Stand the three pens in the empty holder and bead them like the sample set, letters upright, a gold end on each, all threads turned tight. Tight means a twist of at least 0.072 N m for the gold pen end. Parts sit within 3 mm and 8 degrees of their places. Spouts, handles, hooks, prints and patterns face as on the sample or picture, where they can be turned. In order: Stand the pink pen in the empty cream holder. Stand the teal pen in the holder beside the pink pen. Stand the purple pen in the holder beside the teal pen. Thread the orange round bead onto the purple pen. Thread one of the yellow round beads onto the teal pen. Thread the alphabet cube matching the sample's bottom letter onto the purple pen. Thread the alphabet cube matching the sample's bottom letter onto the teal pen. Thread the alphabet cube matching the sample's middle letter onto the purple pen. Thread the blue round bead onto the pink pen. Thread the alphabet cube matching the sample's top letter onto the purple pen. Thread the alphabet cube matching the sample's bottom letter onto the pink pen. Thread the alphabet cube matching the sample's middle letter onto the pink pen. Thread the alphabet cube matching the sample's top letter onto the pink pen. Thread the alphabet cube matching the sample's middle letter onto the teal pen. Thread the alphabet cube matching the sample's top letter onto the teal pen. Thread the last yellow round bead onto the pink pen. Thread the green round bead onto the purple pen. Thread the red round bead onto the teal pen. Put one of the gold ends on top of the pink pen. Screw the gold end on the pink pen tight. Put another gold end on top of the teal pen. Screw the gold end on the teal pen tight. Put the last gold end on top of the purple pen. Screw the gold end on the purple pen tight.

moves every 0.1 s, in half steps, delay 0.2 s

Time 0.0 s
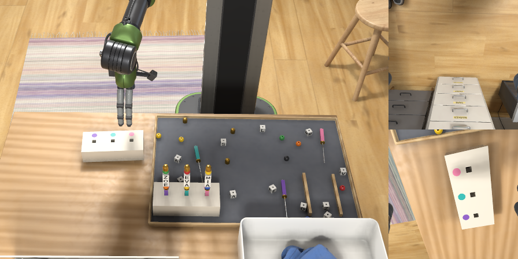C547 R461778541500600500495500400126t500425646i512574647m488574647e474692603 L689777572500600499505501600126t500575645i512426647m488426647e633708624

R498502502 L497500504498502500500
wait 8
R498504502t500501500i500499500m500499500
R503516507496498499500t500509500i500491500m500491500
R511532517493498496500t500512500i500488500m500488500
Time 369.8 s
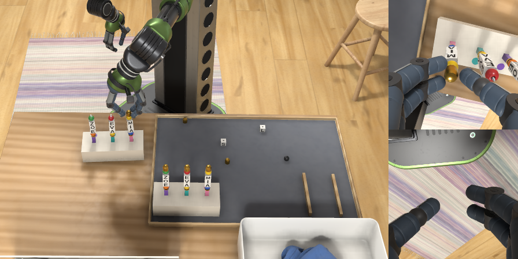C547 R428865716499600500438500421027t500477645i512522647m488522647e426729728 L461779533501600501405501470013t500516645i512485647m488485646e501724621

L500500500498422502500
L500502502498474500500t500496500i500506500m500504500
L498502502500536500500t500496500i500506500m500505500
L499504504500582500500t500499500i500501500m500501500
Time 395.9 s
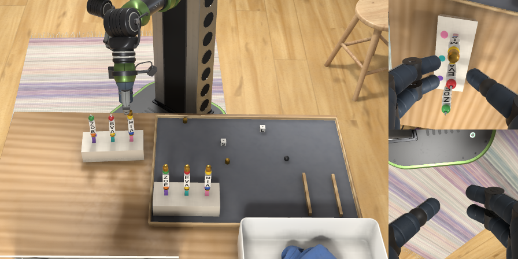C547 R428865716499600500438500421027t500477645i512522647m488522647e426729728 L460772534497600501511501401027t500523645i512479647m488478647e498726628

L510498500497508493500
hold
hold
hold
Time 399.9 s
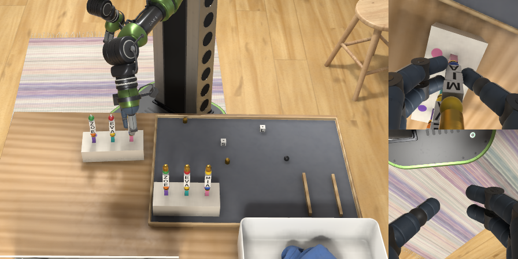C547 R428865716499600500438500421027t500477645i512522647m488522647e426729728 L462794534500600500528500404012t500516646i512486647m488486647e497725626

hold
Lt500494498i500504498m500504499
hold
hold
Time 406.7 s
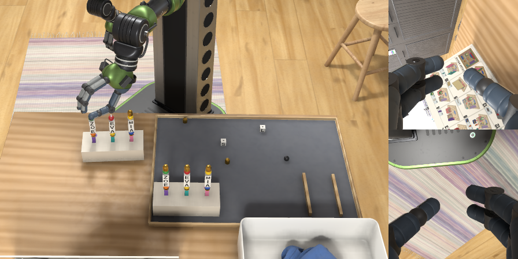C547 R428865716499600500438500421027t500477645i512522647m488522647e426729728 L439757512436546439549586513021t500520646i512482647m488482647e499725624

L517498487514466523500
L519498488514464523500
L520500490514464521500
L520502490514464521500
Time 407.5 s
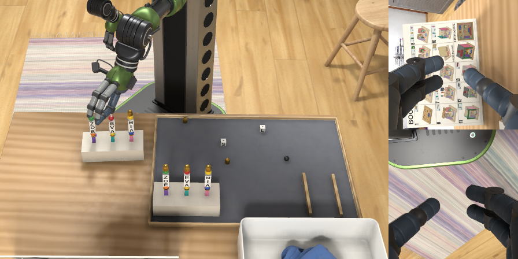C547 R428865716499600500438500421027t500477645i512522647m488522647e426729728 L446757506456543421511589543021t500520646i512482647m488482647e499725623

L521508498516466520500
L522510501518466520500
L522512503518464520500
L522512503519464518500
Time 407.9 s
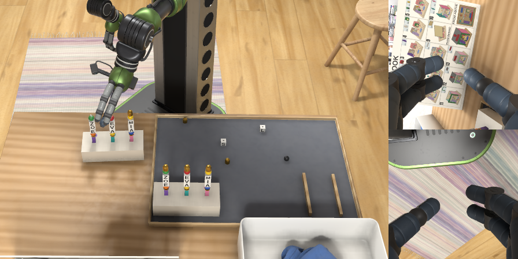C547 R428865716499600500438500421027t500477645i512522647m488522647e426729728 L450758505468547418489584553021t500520646i512482647m488482647e499725623

L522512505519464518500
L521512506519466518500
L520514510521466519500
L520516512521466519500
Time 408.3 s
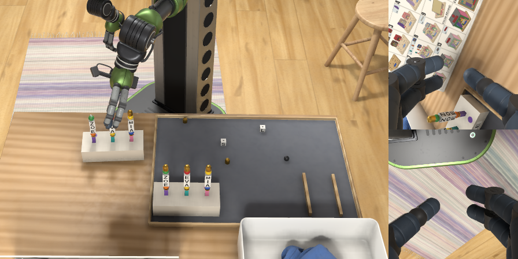C547 R428865716499600500438500421027t500477645i512522647m488522647e426729728 L454760505481554418467575557021t500520646i512482647m488482647e499724622

L519516514521464517500
L518516514521464517500
L515516515521466517500
L515516517521466517500
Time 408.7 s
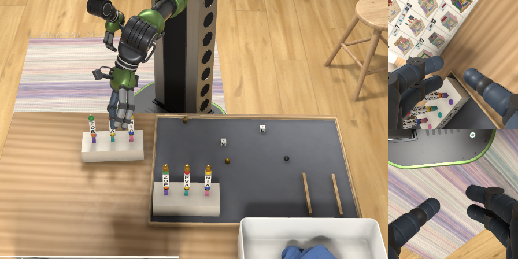C547 R428865716499600500438500421027t500477645i512522647m488522647e426729728 L458763507492563423446562557021t500520646i512482647m488482647e500724622

L514516521523466517500
L514516523523466517500
L511516525523466517500
L509514524523466515500
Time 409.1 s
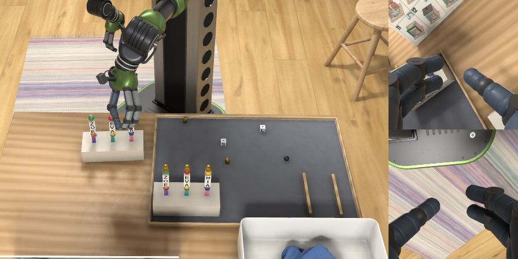C547 R428865716499600500438500421027t500477645i512522647m488522647e426729728 L461766510501573432429548551021t500520646i512482647m488482647e500724621

L507514526525466516500
L506512528525468516500
L504512529525468516500
L504512527524470513500
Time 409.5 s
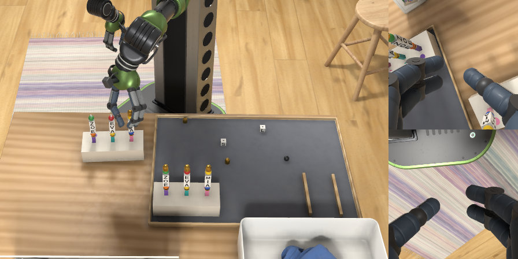C547 R428865716499600500438500421027t500477645i512522647m488522647e426729728 L463769514507583445415534540021t500520646i512482647m488482647e500724621

L502508521516478510500
hold
hold
hold
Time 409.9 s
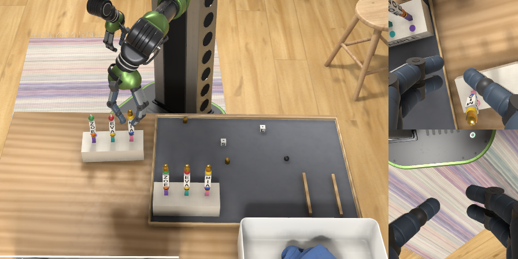C547 R428865716499600500438500421027t500477645i512522647m488522647e426729728 L464771519509591459406521527021t500520646i512482647m488482647e500724620

L500504512509490504500
L499506524518478510500
L498508530526470514500
L497506534528468514500
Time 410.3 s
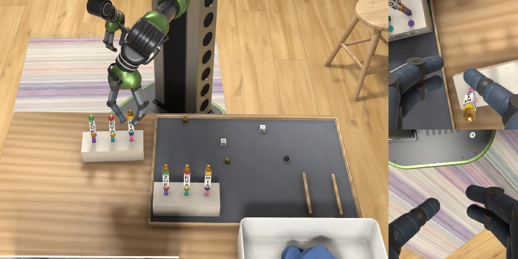C547 R428865716499600500438500421027t500477645i512522647m488522647e426729728 L463771520509592461405519525021t500520646i512482647m488482647e500724620

L495504534528468514500
L493504535528468514500
L491502535528470512500
L491500533526472512500
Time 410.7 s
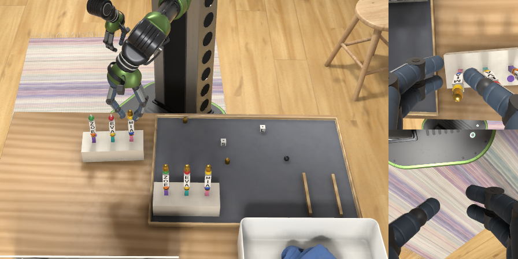C547 R428865716499600500438500421027t500477645i512522647m488522647e426729728 L463772526507598479401509508021t500520646i512482647m488482647e500724620

L493500525521478508500
L496500520515484507500
L498500512509492504500
hold
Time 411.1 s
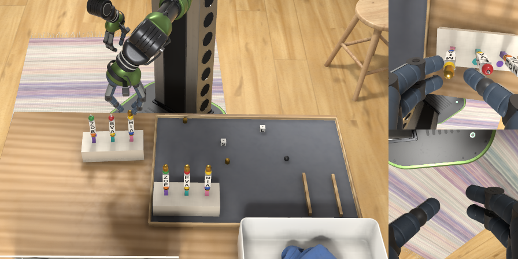C547 R428865716499600500438500421027t500477645i512522647m488522647e426729728 L461772532502600496400501491021t500520646i512482647m488482647e501724619

hold
hold
L504514503
L507526504
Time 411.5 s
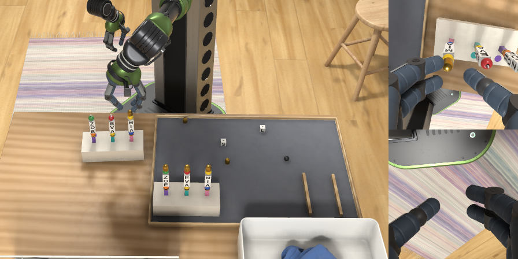C547 R428865716499600500438500421027t500477645i512522647m488522647e426729728 L461772533500600500401500488021t500520646i512482647m488482647e501723619

L507536506
L504534503
L502524502
hold
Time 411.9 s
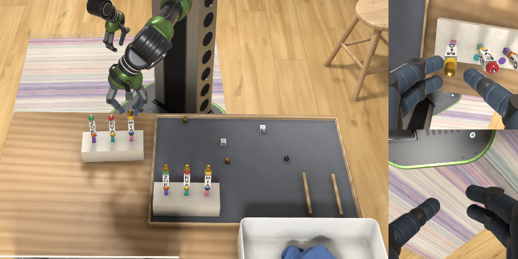C547 R428865716499600500438500421027t500477645i512522647m488522647e426729728 L461777534500600500401500488021t500520646i512482647m488482647e501724619

hold
Lt500494499i500505499m500504500
Li500506499m500505500
Lt500494500i500506500m500505500
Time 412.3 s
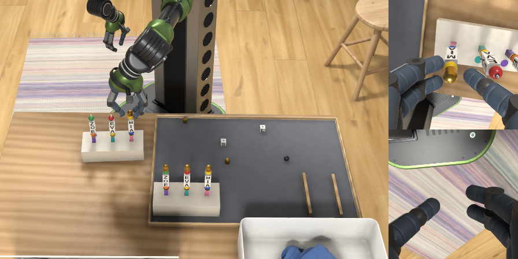C547 R428865716499600500438500421027t500477645i512522647m488522647e426729728 L462779534500600500401500488021t500520646i512482647m488482647e501724620

Lt500495500i500505500m500505500
Lt500495500i500505500m500505500
Lt500495500i500505500m500505500
Lt500500499i500502500m500500499
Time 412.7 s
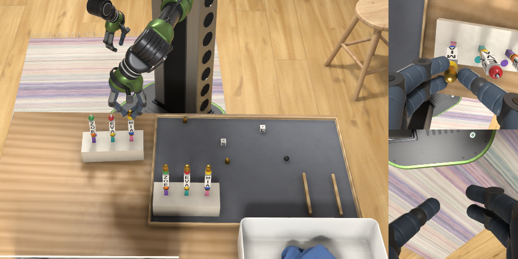C547 R428865716499600500438500421027t500477645i512522647m488522647e426729728 L462779534500600500401500488008t500513646i512488647m488487647e501724620

Lt500496498i500502499m500503498
Lt500493496i500504497m500506497
Lt500490496i500506497m500508497
Lt500492497i500505498m500506498
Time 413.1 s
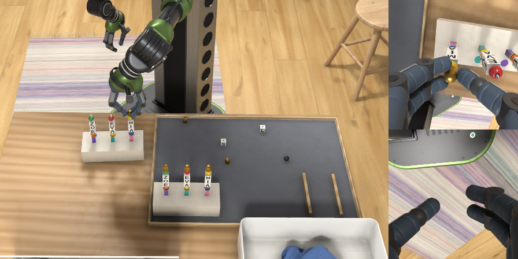C547 R428865716499600500438500421027t500477645i512522647m488522647e426729728 L462779534500600500401500488006t500512645i512490647m488488647e501724620

Lt500493498m500506498
Lm500507498
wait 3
L498500500t500493497i500505498
L494500499500506500500
L496500501500536500500t500492497m500508497
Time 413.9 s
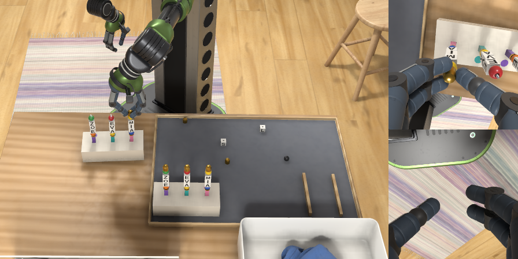C547 R428865716499600500438500421027t500477645i512522647m488522647e426729728 L462779534500600500401500488004t500511645i512490646m488488647e501724620

L497502504500572500500
L501502504500596500500
L501500504500606500500
L501500504502608500500
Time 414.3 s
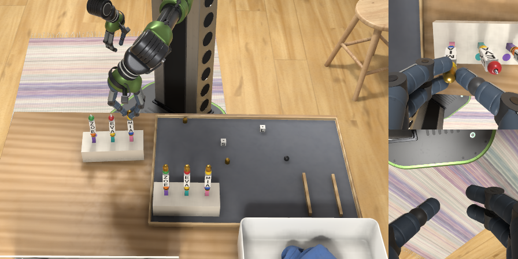C547 R428865716499600500438500421027t500477645i512522647m488522647e426729728 L461779534501600500400501508004t500510645i512490646m488489647e500722616

L501500504502602500500t500495498i500504499m500506498
L501498504502572500500t500498499i500501499m500502499
L501498504500534500500t500501500i500499500m500499500
L500500502500472500500t500502500i500498500m500498500
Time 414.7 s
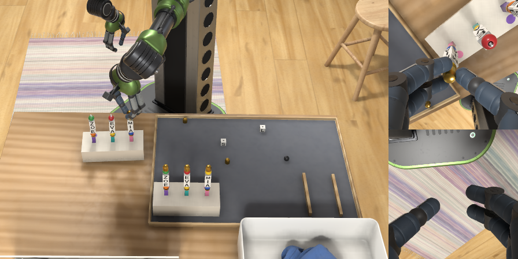C547 R428865716499600500438500421027t500477645i512522647m488522647e426729728 L461779534500600500426501567004t500510645i512490646m488489647e497717606

L500500500500420500500t500503500i500497500m500497500
L500500498500388500500t500503500i500497500m500497500
L500500500500378502500i500497500m500497500
L498500500498376502500t500502500m500499500
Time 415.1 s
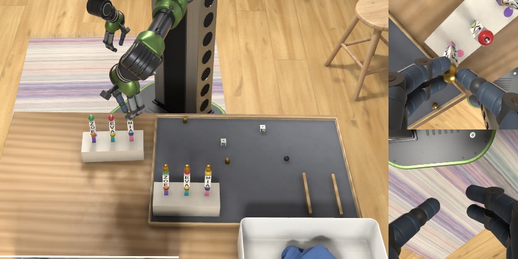C547 R428865716499600500438500421027t500477645i512522647m488522647e426729728 L461779534501600500423501563008t500513645i512488646m488487647e497718606

L498500500498376502500
L500500498498376500500i500499500
L502502498500376500500t500501500
L502502500498376502500
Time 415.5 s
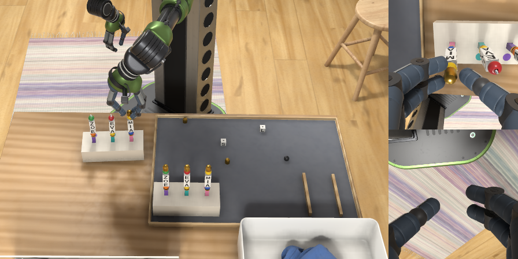C547 R428865716499600500438500421027t500477645i512522647m488522647e426729728 L461779533501600500400501491013t500515645i512486646m488484647e501723618

L500500500498384502500t500496500i500504500m500505500
L500500500498422502500t500495500i500505500m500506500
L500500500498474502500t500495500
L500502502500536500500t500499500i500505500
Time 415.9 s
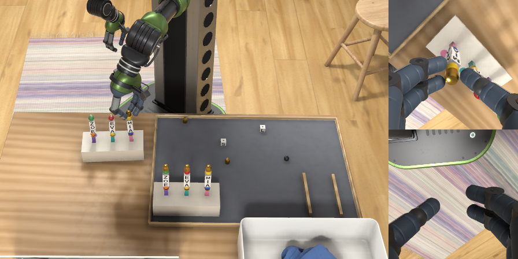C547 R428865716499600500438500421027t500477645i512522647m488522647e426729728 L461779533501600501434501424013t500516646i512485646m488485647e501726628

L499502504500582500500i500505500m500501499
L497502504500610500500i500505500
L497502504500618500500t500497499i500501499m500503499
L497502504500620502500t500493497i500502498m500505498
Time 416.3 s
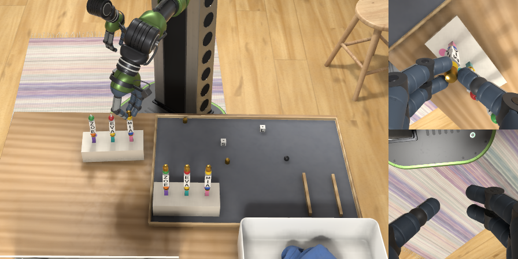C547 R428865716499600500438500421027t500477645i512522647m488522647e426729728 L461779533501600500429501430006t500513646i512491647m488488647e501726627

L499502504500622502500t500490496i500504497m500507498
L501500504500622502500t500492497i500505498
L501500504500620500500t500492497i500506498m500507498
L501500504502620500500
